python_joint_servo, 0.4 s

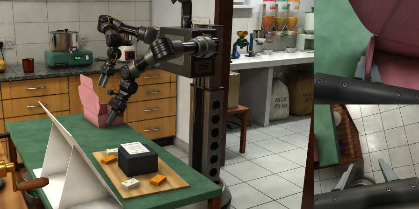R joints 110 38 -119 132 -67 -24 0, 494 -257 122, 43 1 -90, 0 -100 -1, 60. L joints 95 22 -124 98 -47 -33 -18, 638 186 29, 58 0 -81, 1 -100 0, 9. Torso joints 697. Base. Camera 1336 1937 618, -47 -84 -26, -87 49 0
right.servo_j([1.915, 0.664, -2.072, 2.297, -1.177, -0.421, -0.001])
right.gripper.move(0.060)
left.servo_j([1.664, 0.387, -2.169, 1.712, -0.821, -0.583, -0.310])
left.gripper.move(0.009)
torso.move(0.697)
base.move(0.000, 0.000, 0.000)

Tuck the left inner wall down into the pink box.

right.servo_j([1.918, 0.680, -2.074, 2.304, -1.179, -0.416, -0.012])
left.servo_j([1.638, 0.518, -2.144, 1.600, -0.706, -0.505, -0.567])
left.gripper.move(0.007)
torso.move(0.696)
